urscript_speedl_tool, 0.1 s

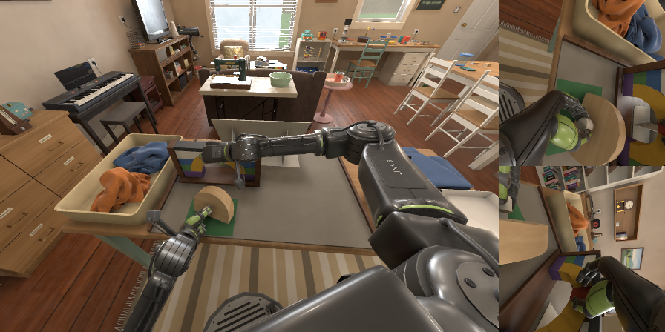R -136 444 477, -15 74 66, -99 -13 -7, 27, tips 15 25 125, 24 68 125, 7 68 125, -10 40 66, -22 39 60. L -154 525 295, 43 30 85, 64 -76 -5, 18, tips 15 -29 124, 24 -62 125, 5 -63 125, -10 -43 56, -22 -42 51. Base. Head -20 45. Camera 1387, 0 71 71, 100 0 0

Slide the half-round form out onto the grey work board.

speedl(in_tool([-0.004, -0.001, 0.007, 0.00, 0.00, 0.00]), a=5) # right
rq_move(183) # right
set_thumb([0.000, 0.000, 0.000]) # right
set_index([0.000, 0.000, 0.000]) # right
set_middle([0.000, 0.000, 0.000]) # right
set_ring([0.000, 0.000, 0.000]) # right
set_little([0.000, 0.000, 0.000]) # right
speedl(in_tool([-0.009, -0.012, 0.004, 0.00, 0.00, 0.00]), a=5) # left
rq_move(246) # left
set_thumb([0.000, 0.000, 0.000]) # left
set_index([0.000, 0.000, 0.000]) # left
set_middle([0.000, 0.000, 0.000]) # left
set_ring([0.000, 0.000, 0.000]) # left
set_little([0.000, 0.000, 0.000]) # left
set_base([0.000, 0.000, 0.00])
set_head([0.00, 0.00])
